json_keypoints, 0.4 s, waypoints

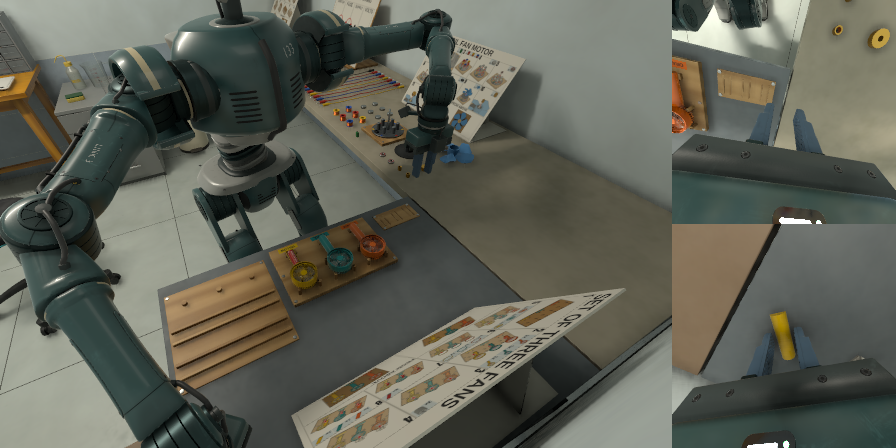R 567 -425 1, 1 -1 -100, -57 82 -1, 29. L 356 285 107, 0 0 -100, 26 97 -1, 29. Base. Camera 730 -356 592, -54 48 -69, 67 74 -2
{"right": {"points": [565.9, -424.0, 120.9, 580.5, -444.8, 1.1, 552.8, -404.7, 0.7]}, "left": {"points": [356.5, 285.4, 226.9, 362.3, 308.3, 106.8, 349.8, 261.3, 107.0]}, "base": [0.0, 0.0, 0.000]}

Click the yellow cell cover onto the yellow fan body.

{"right": {"points": [566.2, -425.0, 121.2, 572.5, -433.2, 1.2, 561.2, -416.6, 1.2]}, "left": {"points": [356.7, 285.3, 226.8, 362.4, 308.3, 106.7, 349.9, 261.4, 107.0]}, "base": [-0.4, 0.0, 0.000]}
